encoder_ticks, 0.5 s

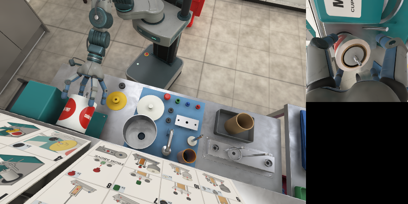R joints 46 -74 25 109 8 -20 -129, 735 123 232, 86 30 -41, -51 56 -65, 140, tips 0 -80 157, 80 0 157, 0 79 158, -80 0 158. Torso joints 542. Base. Camera 783 501 850, -31 -20 -93, -58 82 2
2576,1206,2337,3289,2139,1825,577,140,0,-80,157,80,0,157,0,79,158,-80,0,158,542,0,0,2048

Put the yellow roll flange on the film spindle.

2574,1159,2231,3394,2169,2000,691,140,0,-80,157,80,0,158,0,79,158,-79,0,157,542,0,0,2048
